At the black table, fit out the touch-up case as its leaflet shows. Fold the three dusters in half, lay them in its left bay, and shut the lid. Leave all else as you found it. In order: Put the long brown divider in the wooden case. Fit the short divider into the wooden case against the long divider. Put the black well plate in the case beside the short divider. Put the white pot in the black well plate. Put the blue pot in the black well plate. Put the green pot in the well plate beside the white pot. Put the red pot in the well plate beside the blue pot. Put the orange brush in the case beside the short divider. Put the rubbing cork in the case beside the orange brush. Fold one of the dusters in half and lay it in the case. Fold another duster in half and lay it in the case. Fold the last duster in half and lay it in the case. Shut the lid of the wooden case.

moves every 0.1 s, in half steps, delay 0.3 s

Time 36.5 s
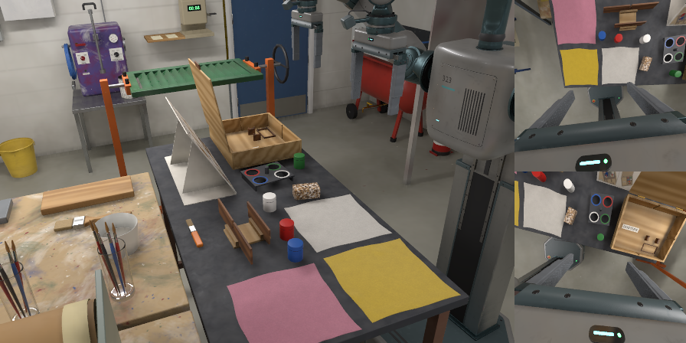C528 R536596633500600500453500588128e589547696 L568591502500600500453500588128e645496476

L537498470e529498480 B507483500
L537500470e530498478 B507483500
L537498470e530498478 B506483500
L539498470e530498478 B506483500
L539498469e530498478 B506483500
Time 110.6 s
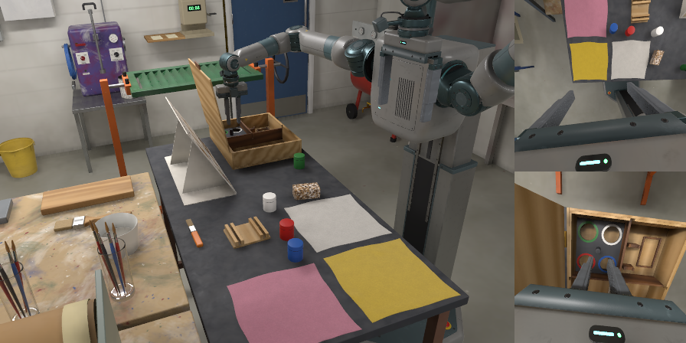C528 R466671686499600500595501531038e537593732 L583591490500600500453500588128e662518458

R566488387492532499504
R564494384492532499500
R562496384490532499504
R562496384490532499500
R561496383490534499504
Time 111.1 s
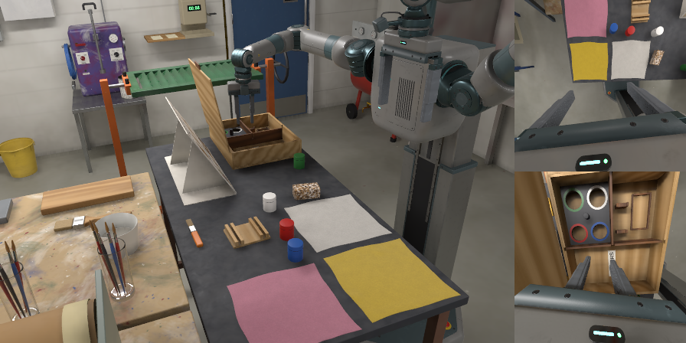C528 R480666664499600497599502510047e536593731 L583591490500600500453500588128e662518458

R559498382490534499500
R555498381490534499505e436526456
R549500379490532499500
R543500377492532499500
R540502376492526499500
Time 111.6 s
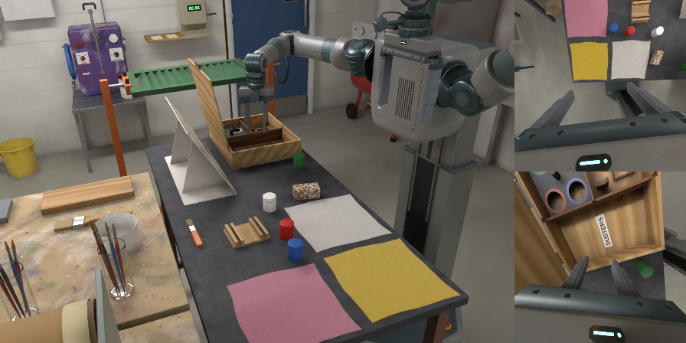C528 R492666639497600491599501485060e526598724 L583591490500600500453500588128e662518458

R533502376491522501500
R526504374491516503500
R519504374492514504503
R514506372493514502500
R510506371493514502500e426534371
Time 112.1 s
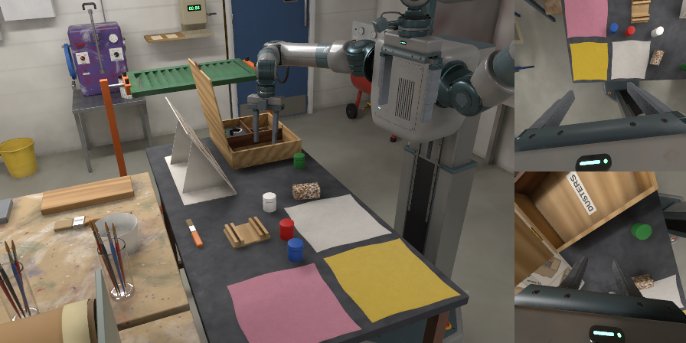C528 R500667610494599485594501466060e508606707 L583591490500600500453500588128e662518458

R507508372493514502500
R507508372492512504500
R507508374494512504500
R507508374494514504503
R505508373492514504500
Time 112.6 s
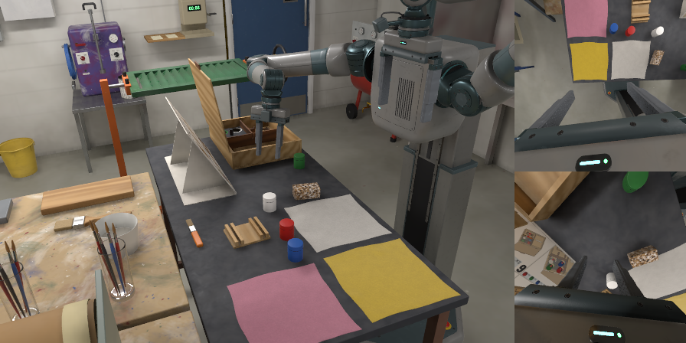C528 R501669586491598482590500457063e493614680 L583591489500600500453500588128e662518458

R504514375492514504500
R504534390493510502500
R503554411495508503500
R501568444e505538451
R499568470497502501497e509536480
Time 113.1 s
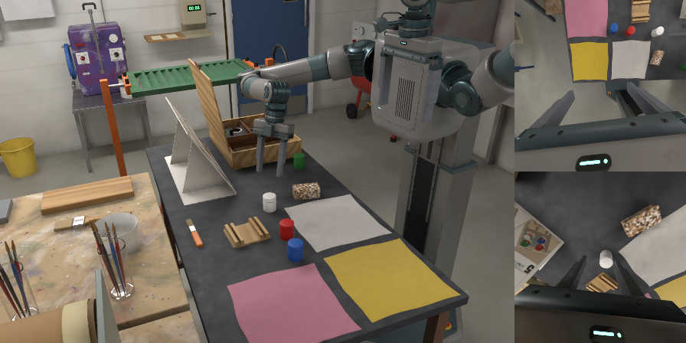C528 R502673557487597479585500448066e486621653 L583592489500600500453500588128e662518458

R499560491
R500552500
R501540503
R501530503
R501518503
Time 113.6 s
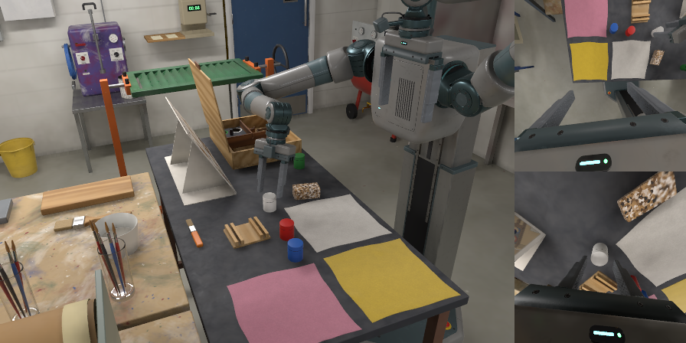C528 R502686551486597479585500447063e488629646 L583591489500600500453500588128e662518458

hold
hold
hold
hold
hold
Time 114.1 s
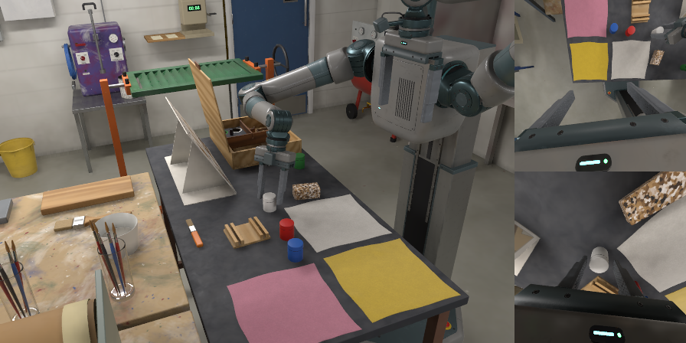C528 R502690551486597478585500447063e489631647 L583591489500600500453500588128e662518458

R499498502
R499500504
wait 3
R502498501500500500460
R502498501500500500460
R502498501500500500460
R501498503500500500490
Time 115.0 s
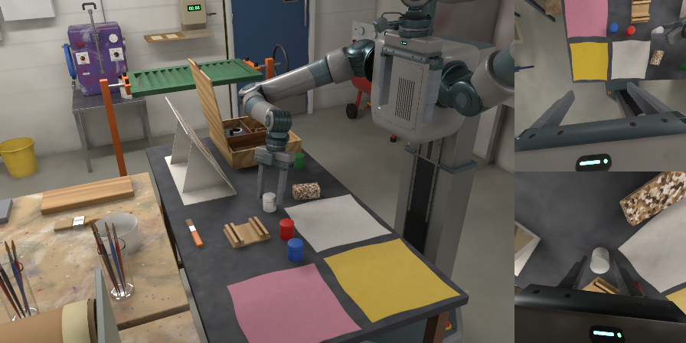C528 R502690551486597478585500447043e489631648 L583591489500600500453500588128e662518458

R501498503500500500490
R501498503500500500490
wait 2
R502490501
R502478501
R502462501
R501450503
R502442507
R501436515
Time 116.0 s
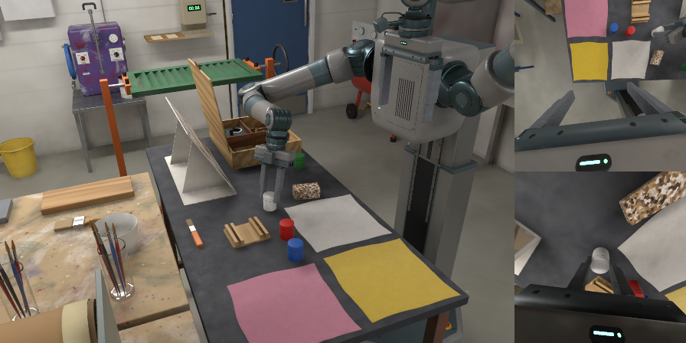C528 R502688551487597478585500447042e488630647 L583591489500600500453500588128e662518458

R504432527
R505428537
R504432552
R501440563500502500500
R497454581500508500500
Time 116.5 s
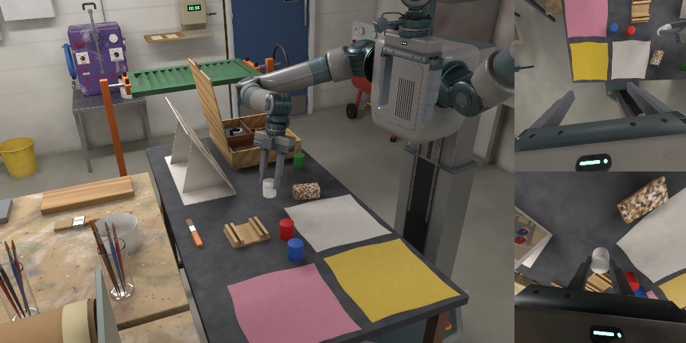C528 R502674555486597478585500447042e486623649 L583592489500600500453500588128e662518458

R494468597500514500500e513468590
R490482610500518500500
R488492616500518500500
R487498618500518500500
R487498618502518501500
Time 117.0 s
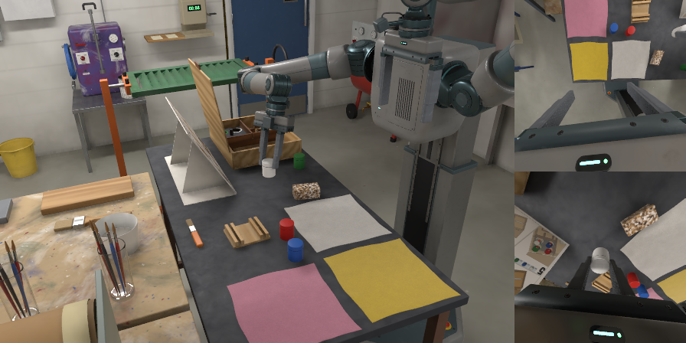C528 R501665572485596479581500441042e488616666 L583592489500600500453500588128e662518458

R486498617503518499500
R486498617503518499500
R486498617500518500500
R486496617500518500500
R486498617500518500500
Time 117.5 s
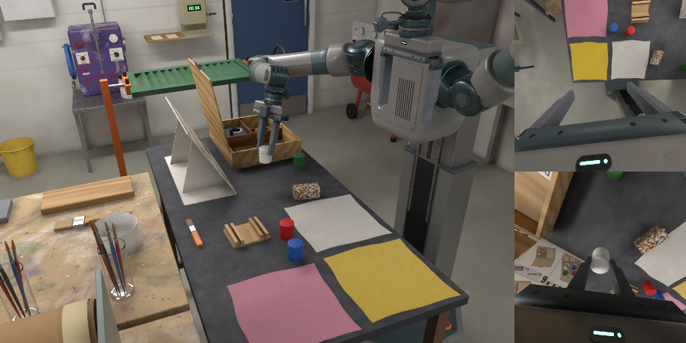C528 R497665599482597482572500430042e498612693 L583591490500600500453500588128e662518458

R484496617500518500500
R482498616502518501500
R478498615502518501500
R476498614502516501500
R474498614500514500500
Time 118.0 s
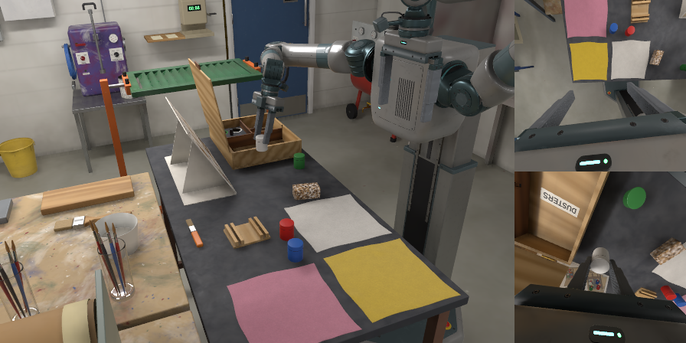C528 R494665622480597484563500422042e517603717 L583591490500600500453500588128e662518458

R472498613500512500500
R468498612500512500500
R467498611502512501500e581458543
R465498610501510503500e575464535
R465498610501510503500e569470528
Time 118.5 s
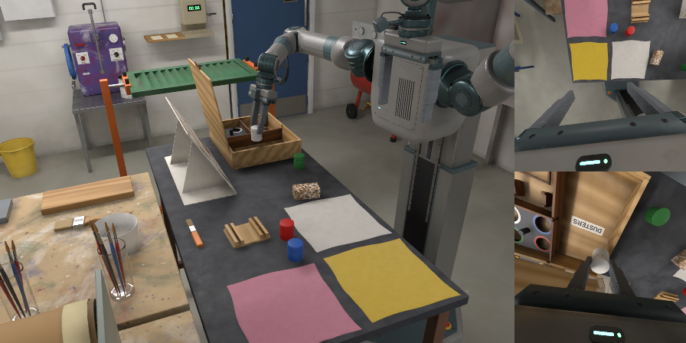C528 R487665646479597486554500416042e538591732 L583591490500600500453500588128e662518458

R462496612500510500500
R464498612500512500500
R462498612500512500500
R463498610502512501500
R463498608502512501500
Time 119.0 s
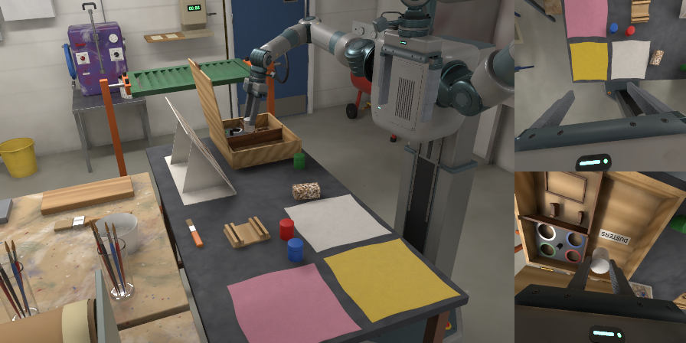C528 R479665670478597487548499412042e552584738 L583591490500600500453500588128e662518458

R463498608502512501500e527496509
R465498604501510503500
R466502592501510503500
R469508576
R470518555502504501500
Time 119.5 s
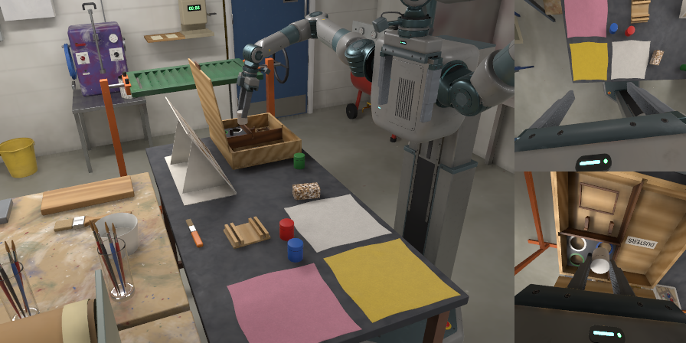C528 R470666696477597490539500408042e559582740 L583591490500600500453500588128e662518458

R471526539
R478532524
R485532514
R494532506
R499530502
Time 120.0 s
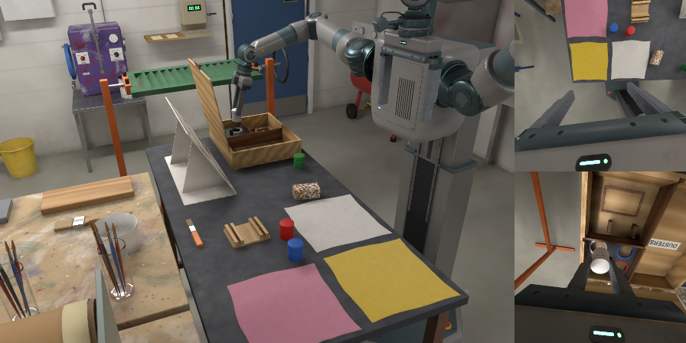C528 R463671706477597491537500407042e557583740 L583591490500600500453500588128e662518458

R502530501
R504530501
R503528499
R503522499
R503514499
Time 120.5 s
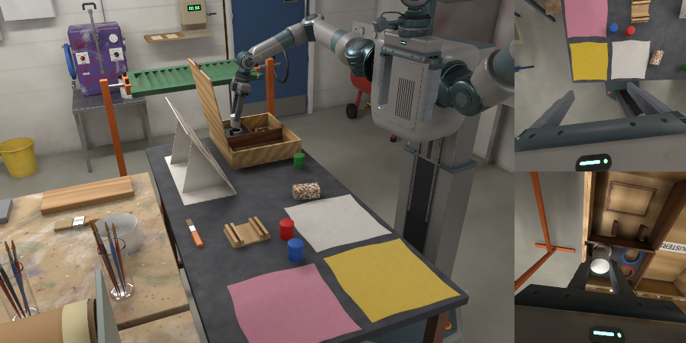C528 R462678707476597491537500407042e554584739 L583591490500600500453500588128e662518458

hold
hold
hold
hold
hold
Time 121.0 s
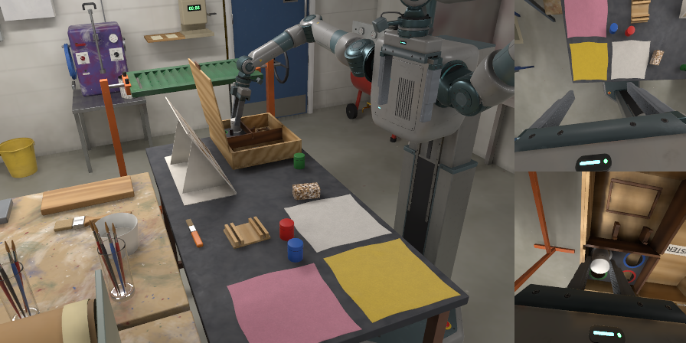C528 R462681707476597491537500407042e553584739 L583591490500600500453500588128e662518458

R503496497
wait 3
R503496497
R501496496
hold
R501496496
hold
